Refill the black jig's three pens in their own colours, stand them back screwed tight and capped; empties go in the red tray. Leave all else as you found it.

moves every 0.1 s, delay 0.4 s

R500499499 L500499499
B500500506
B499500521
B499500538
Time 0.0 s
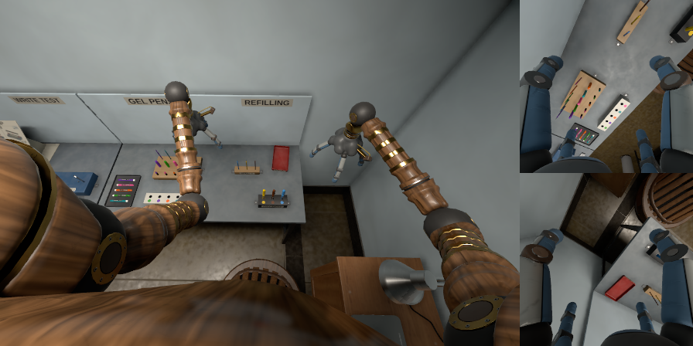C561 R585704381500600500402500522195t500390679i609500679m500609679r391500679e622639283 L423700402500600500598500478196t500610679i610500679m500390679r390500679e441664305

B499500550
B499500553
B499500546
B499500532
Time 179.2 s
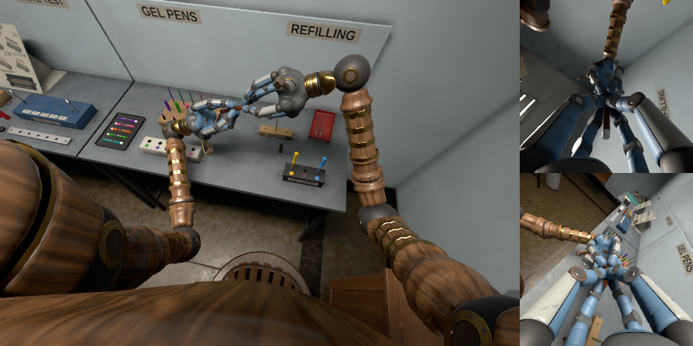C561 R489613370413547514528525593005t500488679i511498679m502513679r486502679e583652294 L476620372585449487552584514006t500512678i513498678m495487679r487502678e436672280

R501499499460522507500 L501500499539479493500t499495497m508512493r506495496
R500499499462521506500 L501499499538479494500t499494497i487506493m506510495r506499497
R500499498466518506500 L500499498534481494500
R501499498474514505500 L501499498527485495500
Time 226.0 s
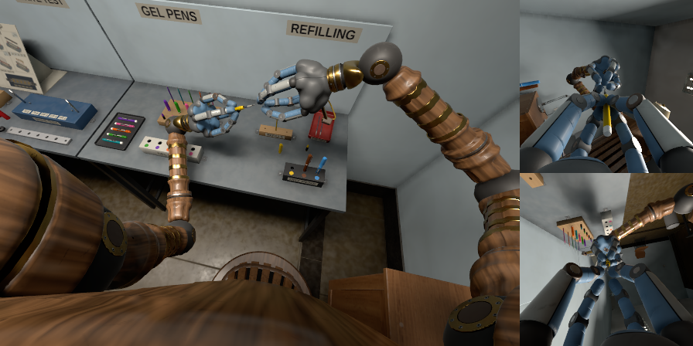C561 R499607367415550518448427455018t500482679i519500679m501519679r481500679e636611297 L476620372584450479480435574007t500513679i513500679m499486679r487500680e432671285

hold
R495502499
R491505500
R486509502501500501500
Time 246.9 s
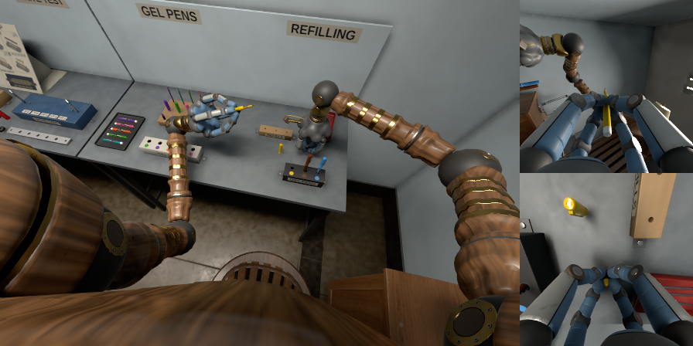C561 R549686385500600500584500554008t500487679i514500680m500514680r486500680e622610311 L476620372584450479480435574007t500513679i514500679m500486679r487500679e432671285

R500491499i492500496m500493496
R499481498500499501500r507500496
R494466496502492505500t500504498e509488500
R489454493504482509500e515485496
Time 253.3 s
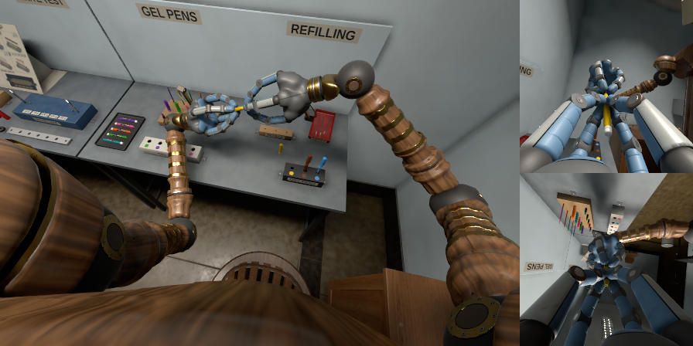C561 R491612369414547520455449427006t500487679i513500679m500513679r488500679e623627297 L476620372585453477448427456007t500513679i513500679m499487678r487500679e432670287

R500499498476514506500 L501499499524486494500t499494497m500507496
R500500498467519508500 L500499499532481492500t499494496i491501495r511501494
R500500499463521509500e494507499 L500499498537479491500t499493496i490501495m500509495r512501494
R499500498462522510500 L500499499539478490500t499492496i489500494m500510495r513501493
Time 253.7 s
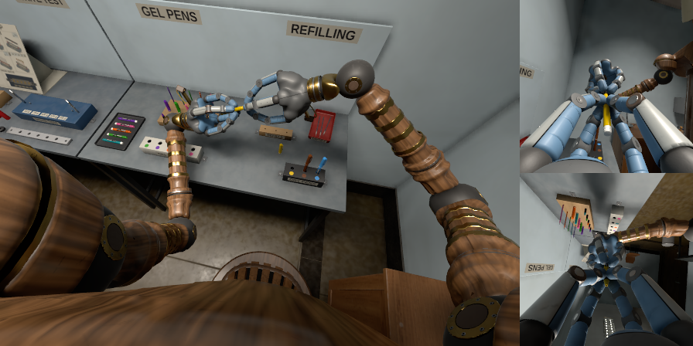C561 R491612369414546520453442433006t500487679i513500679m500513679r488500679e623627296 L476620372585453477448432447007t500513679i514500679m500486679r487500679e433670287

R499499498461522510500 L500499499539478490500t499492495i488500493m500510494
R500499498461522510500e494506499 L500499499539478491500t499492495
R500499498461522509500 L500499499539478491500t499492495
R500499498461522509500t500505497i492501496m499494497r507500496 L499499498539478490500t499492496
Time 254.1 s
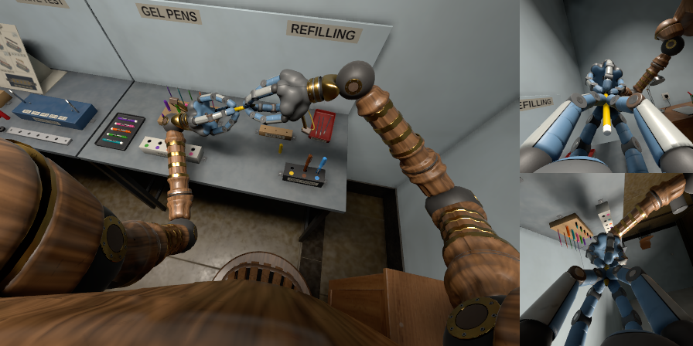C561 R491612369414546522450416481006t500487679i513500679m500513679r488500679e621631295 L476620372586454478462471412007t500513679i514500679m500487679r487500679e433671286

R500499499462522510500 L499500498539478490500
R500499499462522510500e492506500 L500500499539477490500
R500499498461522510500 L500499499539477490500
R500499498461522509500 L500499498539478491500
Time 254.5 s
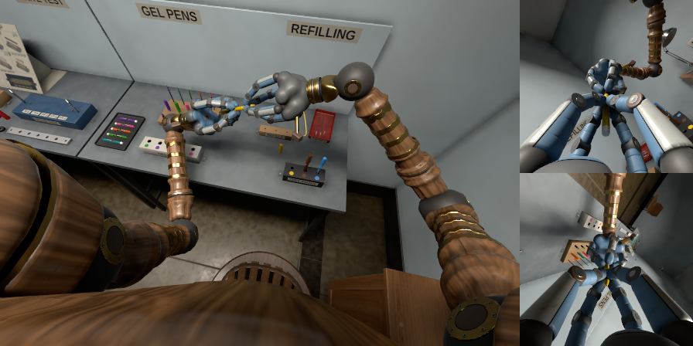C561 R490612369415547523468419548006t500487679i513500679m500513679r488500679e617634295 L476620372586454480495532405007t500513679i513500679m500487678r487500679e434671285

R500499499461522509500e492505502 L500500499539478491500
R500499499461523510500 L500500499539478491500
R500498499461523510500e492505501 L500500499539478490500
R500498499461522510500 L500500498540478490500
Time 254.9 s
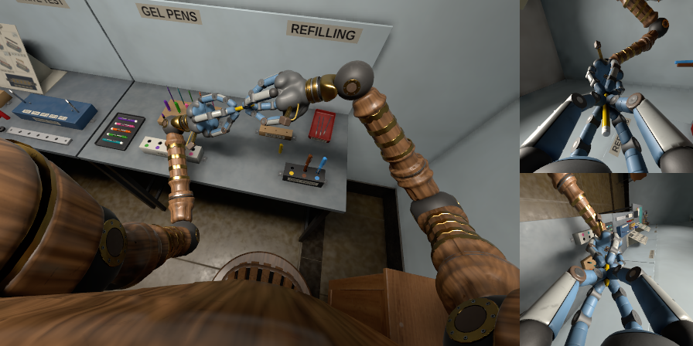C561 R490612369416549523507467594006t500488678i513500679m500513679r488500679e613637295 L476620372586452481534581452007t500513679i513500679m500487678r487500679e435671284

R500499499462522510500 L500499499539477491500
R500499499462522509500e492505501 L500499499539477491500
R501499499461522509500 L500500498539478490500
R500499499461522510500e474516498 L500500499539478490500
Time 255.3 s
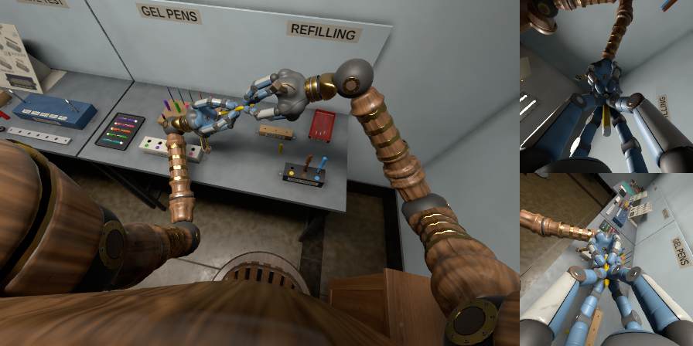C561 R490612369416550523537521591006t500488678i513500679m500513679r488500679e609639296 L476620372585451481551585510007t500513679i513500679m500487678r487500679e436671284

R500499500462522510500e461524495 L500499500538478491500
R500500499465520508500 L499499499535480492500
R500499499471517507500t500503498i494500497m500495497r506499497 L500500499529484493500
R501499499483510504500t500501499i498500499m500498499r502500499 L501500499517491496500
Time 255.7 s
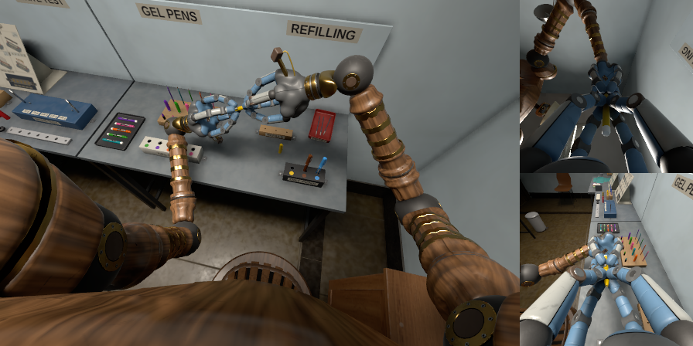C561 R490612369416550521554570546006t500488678i513500679m500513679r487500679e602643295 L476620372584450481547552571007t500513679i513500679m500487678r487500679e437671284

Rt500499500i501500500m500501500r499500500 L501499498506497499500
R501499498500501500500t500499500i501500500m500501500r499500500 L500499498t499493496i491500495m500508496r511500494
Rt500498500i502500500m500502500r498500500 Lt499494497i492500496m500506497r509500495
Rt500498500i503500500m500503500r498500500 Lt499494497
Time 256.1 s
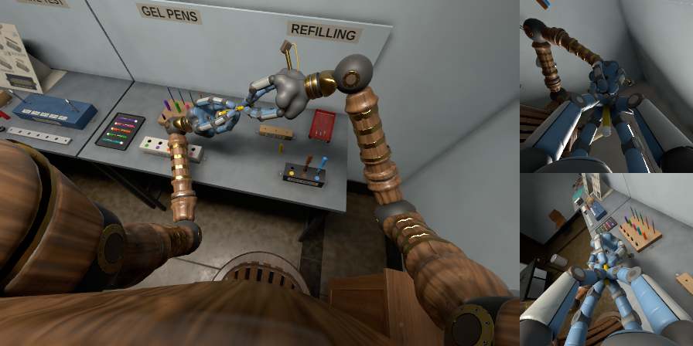C561 R490612369416550520549587492006t500487678i513500679m500513679r487500679e595648295 L476620372584449479527506596007t500513679i513500679m500487678r487500679e437671285

Rt500497500i504500500m500504500r496500500 Lt499494497m500507496r510501494
Lt499494497
Rt500498500 L501499499
hold
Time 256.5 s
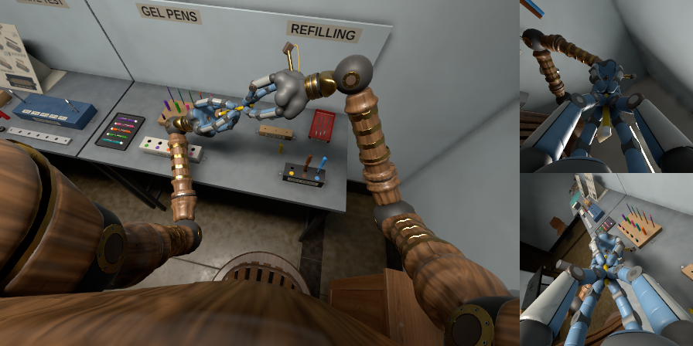C561 R490612369416550520549586490010t500485678i515500679m500515679r485500679e594648294 L476620372584450479526504596007t500513679i514500679m500486679r487500680e437671285

R500499499502498500500 L501499499498501500500
R500499499513492497500t500499501 L500499499487507503500e496500500
R501499499524486494500e509495502 L500499498476514507500
R501499499532481493500t500499500e515492502 L500499498468518509500
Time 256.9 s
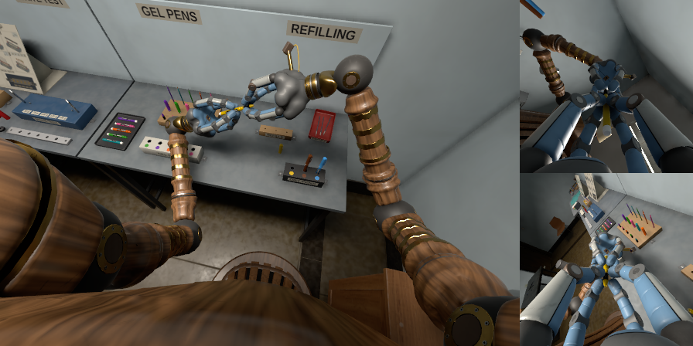C561 R490612369416550520549586490017t500482678i518500679m500519679r482500679e594648294 L476620372584450479526504596007t500513679i514500679m500486678r487500679e437671285

R500499499537478492500 L501499499463521510500t499493496i490500494m500509495r511501494
R501500498539477492500 L500499499462522511500t499492496i489500494m500510495r512501494
R501500498539477492500e510495500 L500498499462522511500t499492495i488500493m500510494r513501493
R500500499538477491500 L500499499462522511500t499492496
